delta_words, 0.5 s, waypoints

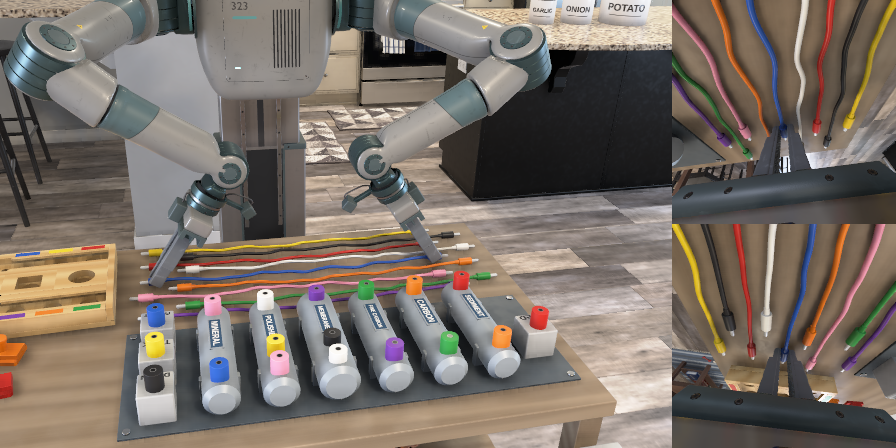R -324 674 1127, -53 84 -11, 22 0 -98, 13. L 209 674 1241, 53 84 12, -21 0 98, 13. Base. Camera 692, 1 44 90, 100 -2 0

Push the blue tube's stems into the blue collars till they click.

R left 2 up 60 near 13 tipaway 8 tipright 37 close 13 L left 10 up 60 near 14 tipnear 8 tipleft 37 close 13 B500500500
